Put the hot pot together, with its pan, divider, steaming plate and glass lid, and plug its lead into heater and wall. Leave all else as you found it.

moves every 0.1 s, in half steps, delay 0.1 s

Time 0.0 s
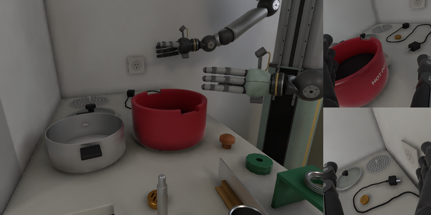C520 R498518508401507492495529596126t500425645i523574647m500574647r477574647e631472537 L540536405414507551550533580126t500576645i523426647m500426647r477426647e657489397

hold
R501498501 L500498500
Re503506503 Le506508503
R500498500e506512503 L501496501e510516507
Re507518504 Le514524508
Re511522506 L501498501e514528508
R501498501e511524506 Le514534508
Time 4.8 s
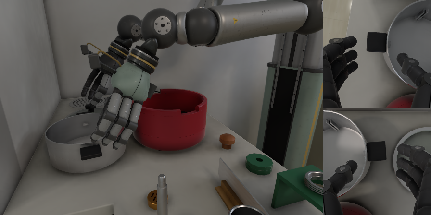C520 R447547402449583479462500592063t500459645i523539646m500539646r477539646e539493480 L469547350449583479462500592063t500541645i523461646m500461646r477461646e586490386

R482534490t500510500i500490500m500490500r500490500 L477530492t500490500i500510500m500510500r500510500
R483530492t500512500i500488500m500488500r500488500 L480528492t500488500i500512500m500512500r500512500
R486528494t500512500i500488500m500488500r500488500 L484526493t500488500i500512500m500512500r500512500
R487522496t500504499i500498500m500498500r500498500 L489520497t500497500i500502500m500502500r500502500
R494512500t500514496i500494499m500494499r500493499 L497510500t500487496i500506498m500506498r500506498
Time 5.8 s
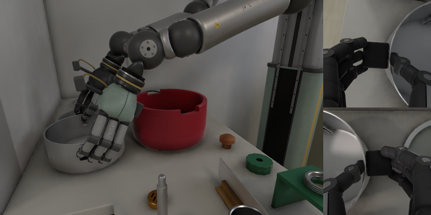C520 R442558399449583478462500592036t500475644i523512642m500529646r477524646e534485473 L462557348448583479462500592037t500526644i523476646m500472646r477479645e575479385

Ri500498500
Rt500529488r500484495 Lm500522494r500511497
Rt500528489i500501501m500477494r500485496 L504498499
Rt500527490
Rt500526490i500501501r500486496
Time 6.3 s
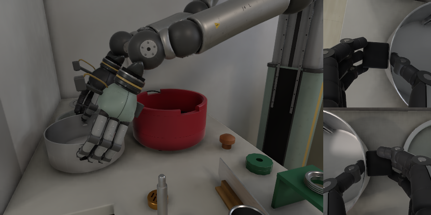C520 R442558399449583478462500592036t500475644i523509642m500529646r477524646e534485472 L462557348448583479462500592036t500526644i523476646m500472646r477480645e575479385

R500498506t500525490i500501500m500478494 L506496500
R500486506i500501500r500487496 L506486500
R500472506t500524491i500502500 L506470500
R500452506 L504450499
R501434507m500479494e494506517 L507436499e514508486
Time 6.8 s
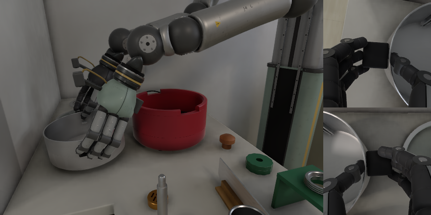C520 R442555399449583479462500592036t500474644i523511643m500529646r477524646e535486473 L462554348449583479461500592037t500526644i523476646m500472646r477481645e576481385

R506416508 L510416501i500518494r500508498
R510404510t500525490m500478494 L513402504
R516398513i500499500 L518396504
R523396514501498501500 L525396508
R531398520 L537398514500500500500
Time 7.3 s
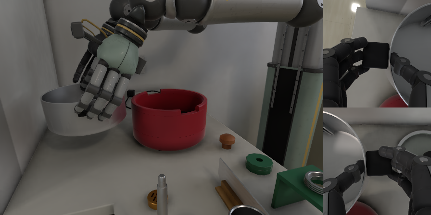C520 R445529401449583478461500592036t500474644i523511643m500529646r477523646e535490480 L466528349449583479461500592037t500526644i523476646m500472646r477481645e584488385

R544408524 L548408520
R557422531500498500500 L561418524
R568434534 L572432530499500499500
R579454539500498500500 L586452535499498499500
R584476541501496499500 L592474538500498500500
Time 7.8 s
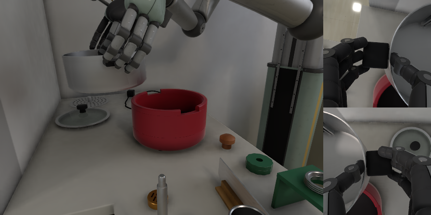C520 R461510408449583477460500592036t500474644i523511643m500528646r477523646e534495492 L483510357450583477460500591036t500526644i523476646m500472646r477482645e593496390

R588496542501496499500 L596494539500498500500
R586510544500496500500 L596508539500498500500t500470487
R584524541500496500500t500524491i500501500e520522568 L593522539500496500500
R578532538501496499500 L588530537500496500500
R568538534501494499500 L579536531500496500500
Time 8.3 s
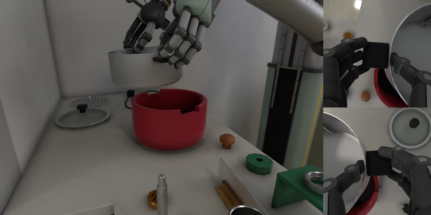C520 R481514417449583476457500590036t500474644i523511643m500528646r477523646e536499507 L505513367450583476456500590036t500526644i523477646m500472646r477482645e611505395

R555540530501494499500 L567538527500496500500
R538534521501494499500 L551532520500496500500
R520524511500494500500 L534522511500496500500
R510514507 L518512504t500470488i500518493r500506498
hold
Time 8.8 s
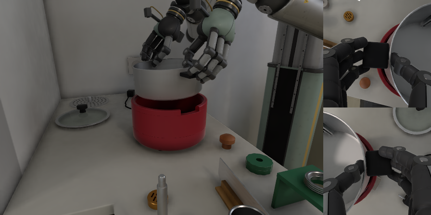C520 R492523421451583473452501588036t500474644i523512643m500528647r477523646e542502518 L518522373451583474452500588036t500526644i523477646m500472646r477482645e630508391

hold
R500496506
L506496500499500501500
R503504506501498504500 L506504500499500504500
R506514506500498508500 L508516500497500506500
